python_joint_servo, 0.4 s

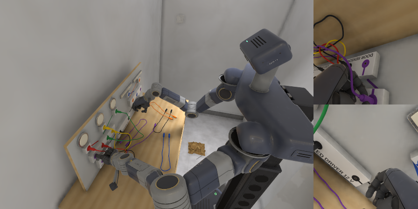R joints 25 41 -35 89 9 -88 12, 590 -236 143, -1 -14 -99, 100 -4 0, 11, tips 17 29 107, 18 65 108, 6 43 74, -10 41 66, -21 40 59. L joints 40 91 -123 80 4 -5 -41, 687 173 165, 99 -13 -3, 9 56 82, 1, tips 16 -35 107, 19 -56 109, 7 -45 62, -10 -43 56, -22 -41 51. Torso joints 637. Base. Camera 301 626 878, 16 -79 -59, -98 -21 2
right.servo_j([0.438, 0.714, -0.606, 1.551, 0.150, -1.531, 0.205])
right.gripper.move(0.011)
right.move_thumb(0.017, 0.029, 0.107)
right.move_index(0.018, 0.065, 0.108)
right.move_middle(0.006, 0.043, 0.074)
right.move_ring(-0.010, 0.041, 0.066)
right.move_little(-0.021, 0.040, 0.059)
left.servo_j([0.705, 1.595, -2.140, 1.390, 0.070, -0.088, -0.723])
left.gripper.move(0.001)
left.move_thumb(0.016, -0.035, 0.107)
left.move_index(0.019, -0.056, 0.109)
left.move_middle(0.007, -0.045, 0.062)
left.move_ring(-0.010, -0.043, 0.056)
left.move_little(-0.022, -0.041, 0.051)
torso.move(0.637)
base.move(0.000, 0.000, 0.000)

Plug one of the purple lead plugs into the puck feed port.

right.servo_j([0.440, 0.711, -0.606, 1.559, 0.149, -1.535, 0.205])
right.move_thumb(0.018, 0.029, 0.107)
right.move_middle(0.006, 0.044, 0.073)
right.move_ring(-0.010, 0.041, 0.065)
right.move_little(-0.021, 0.039, 0.059)
left.servo_j([0.715, 1.592, -2.136, 1.406, 0.064, -0.101, -0.727])
left.gripper.move(0.000)
left.move_thumb(0.020, -0.058, 0.091)
left.move_index(0.023, -0.035, 0.092)
left.move_ring(-0.011, -0.044, 0.055)
left.move_little(-0.021, -0.041, 0.051)
